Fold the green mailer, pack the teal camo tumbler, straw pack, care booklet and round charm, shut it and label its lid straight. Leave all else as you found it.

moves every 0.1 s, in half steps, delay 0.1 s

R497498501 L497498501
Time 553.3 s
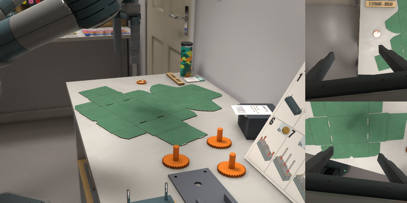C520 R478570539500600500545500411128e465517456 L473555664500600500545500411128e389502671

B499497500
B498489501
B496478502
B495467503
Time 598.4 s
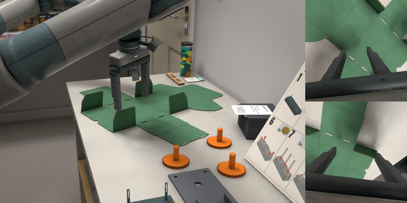C520 R481602519502599512429510430113e500508433 L484600574521596484491486401061e391530617

L503508446500548484540
L513518445500548484534
R498498496 L522528441502548485500
L527536440502548485500
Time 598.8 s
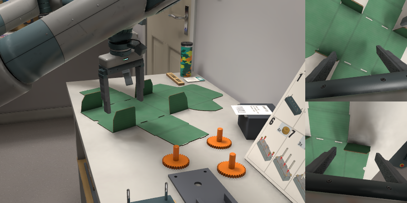C520 R477603517503599511422509439113e499507433 L485601567524595479467488407127e391532617

L531538437502548485500
L531540437502546485500
L533540438501546482500
L531542437501546482500e542542483
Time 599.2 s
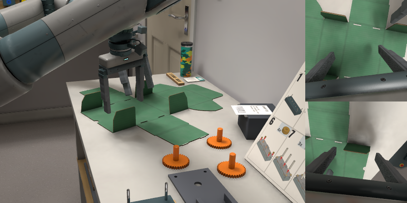C520 R477603517503599511422509439113e499507433 L490607558525593473442492419126e397538615

L529538441500546484500e540538482
L520528456501532489500e532526484
L511514476501518494500
L503504490
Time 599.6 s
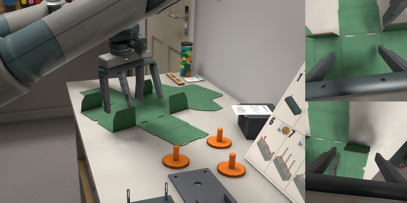C520 R477603517503599511422509438113e499507433 L495614548526591467422499437126e404544612

hold
hold
R501546498 L498522499
R502586497e518546524 L499544497
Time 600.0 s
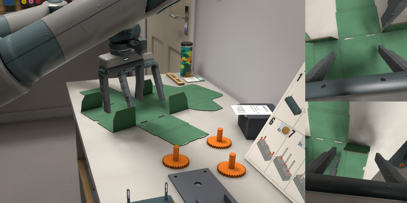C520 R477603517503599511422509438113e499507433 L495614547526591467421500438126e405544612

R502594497e520552530 L501560498
R503568499e513536521 L502556497
R513532510 L500536496
R524510518 L498528496
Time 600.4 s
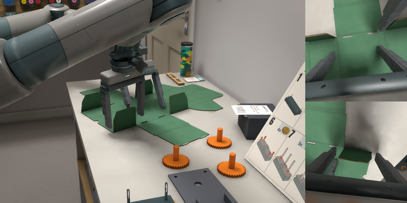C520 R478617516502599510422508438113e502513436 L496621547527590467421500438126e405548612

R531488522
R526468519501500498500
R526450519
R530442524505502496500
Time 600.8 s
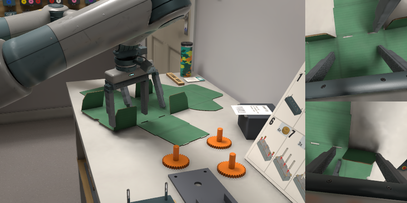C520 R481614519502599510422508438115e502514437 L496621547527590466422500438126e405549612

R537442528
R546444533
R553448540502500497500
R559456545501500498500e493494521
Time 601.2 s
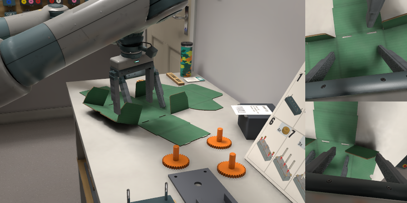C520 R485605523502599510421508439115e501512437 L496621547527590467422500438126e405549612

R562468549500500500500
R565480548500500500500
R563494547
R559506543501500498500
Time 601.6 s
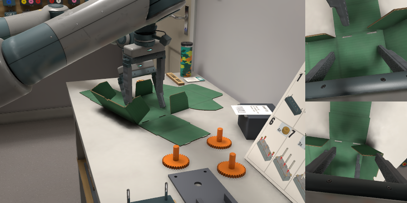C520 R496599531499600508421504438113e500513443 L496621547527590467422500438126e405549612

R546518536
R535524527 L496522495
R523524516 L493494496
L490462501
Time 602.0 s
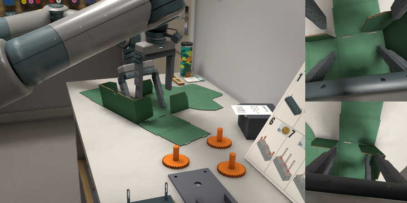C520 R501600535498600507421502438112e501516447 L496621547527590467422500438126e405549612

L474428522e471462514
L461398544e446450527
L457384551e441444526
L458384541500500500486e450450520
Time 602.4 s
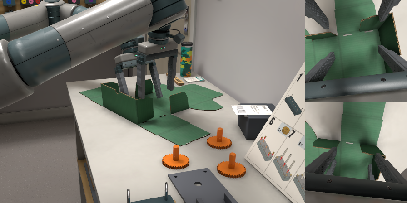C520 R502600536497600507421502439112e501517448 L492611552526591467422500438126e402544614

L456396509499502502500e458452513
L446420478e468458507
L440468459498502503500e475476507
L444516452
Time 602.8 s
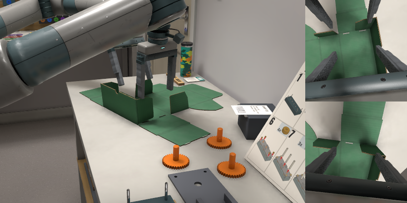C520 R502600536497600507421502438112e501517448 L483594552526591466421500438112e392535617

L473566455497502505500
R501520498 L503596458497502505500
L533612454494504506500
L544612451493504508500e571566472
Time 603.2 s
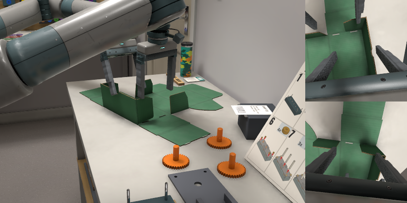C520 R502600536497600507421502438112e501517448 L480605546524591465421497439112e393538618

L538602462493504508500e561560473
R503516499 L524586474493504508500
R514500508504500498500 L510558490
R528484520504498500500 L505530496
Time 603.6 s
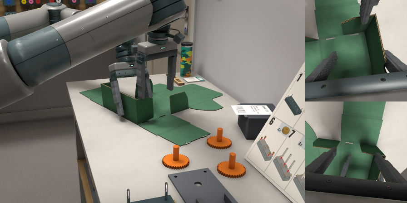C520 R503600536497600507421502438111e501517448 L486620541519590461420491441112e403548614

R553484540503498506500
R574492556502498513500
R583508564499500518500
R582516565499500518500
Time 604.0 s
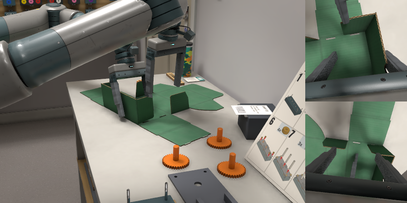C520 R511598543493599507422499438113e500521453 L486620541521590462420494441111e403548614

R567534552499498513500
R549556539501498510500
R531584522
R517602510501500503500e499564527
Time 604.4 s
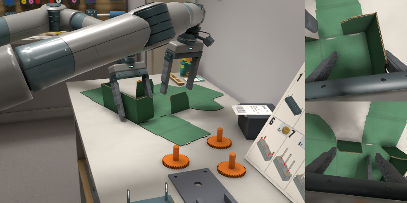C520 R521604551484598506423491437113e498533468 L487620541522590462420495441111e403548614

R508588502
R503554499
hold
hold
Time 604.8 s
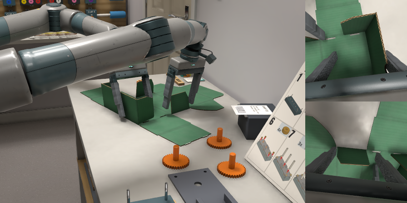C520 R522617552483598506423491437113e498542471 L487620541522590462420495441111e403548614

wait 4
R504502498
hold
hold
R501500498
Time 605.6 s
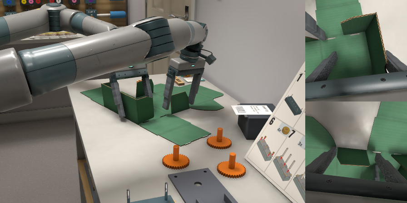C520 R523617552483598507423491437113e498542471 L487620541522590462420495441111e403548614

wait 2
R492500491500498500500
R484498484
R481484480499498502500
R480468479498498503500
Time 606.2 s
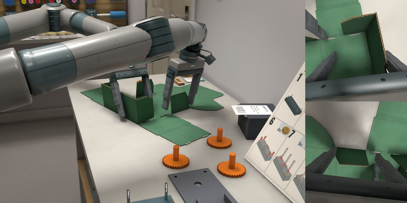C520 R522617551484598507423492437115e499540468 L487620541522590462420495441111e403548614

R472456477
R466450474
R462446469
R456450464495498504507
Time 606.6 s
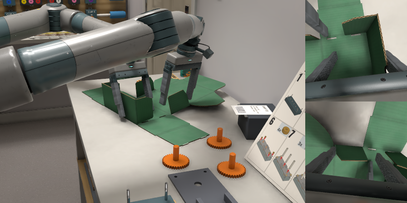C520 R520611549484598507423493436116e500536465 L487620541522590462419495441111e403548614

R449456457495498504500
R443464451497500505490
R443476451498500503500
R443488451498500503493e507470451
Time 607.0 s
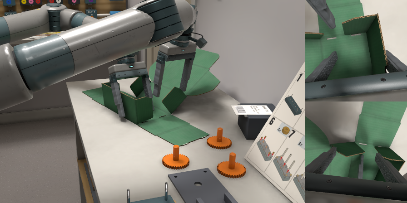C520 R513602544486599508423495436107e502527457 L487620541522590462419495441111e403548614

R447500456499500502500
R450510458499502502500
R463520468502502497500
R476524477504502493500 L497516498498502508500
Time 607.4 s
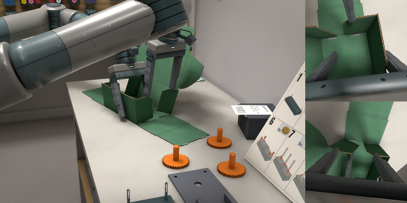C520 R505599538488599510423497436101e503522447 L487620541522590462419495441112e403548614

R489524487503502495500 L491486504504496505500
L483448513514492503500
L466414536525490509500e487414495
L448390555531494515500e483394490
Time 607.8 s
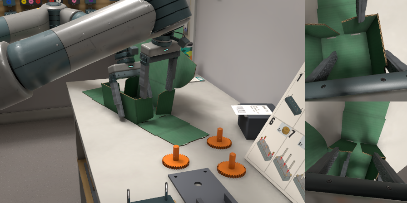C520 R503600536492599514422502437100e503519442 L486617542522592467421497439112e402542613

L437390570536498523500e484392484
L432396579534498526500e478404485
L431416592525490521500e457432503
L431440606514478515460e432460523
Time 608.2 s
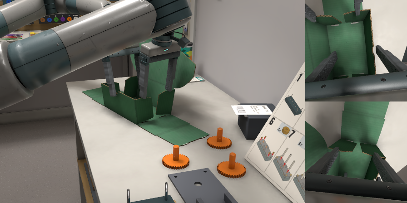C520 R502600536491599513422501437100e503519443 L476600553512598485423500437112e397526612

L432464615507470508460e411486539
L436474613501464505460e408496540
L442484594501460505460
L451490574501456505460
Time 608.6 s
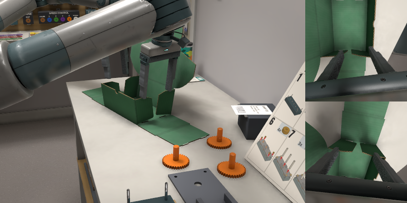C520 R502600535491599513422501437100e503519443 L466594569509599490432499427066e386524617

L457496556501454505463
L462498547501454505500
L461500544501452505500
L462500543501452505500
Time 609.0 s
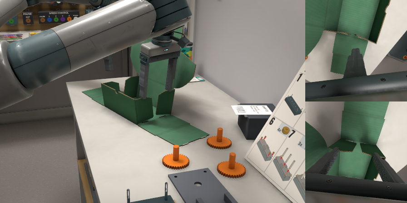C520 R502600536491599513422501437100e503519443 L459593580509599493453498412000e376524621

L462500543501452505500e461494508
L462500543501452505500
L460500542501452505500
L459500543501452507500
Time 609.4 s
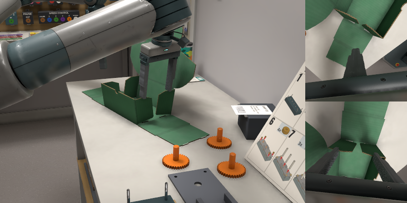C520 R502600536491599513422501437100e503519443 L452593587508600495478497402000e368524622

L461500544500452504500
L462502543500452504500
L463510545501452505500
L464522546501452505500
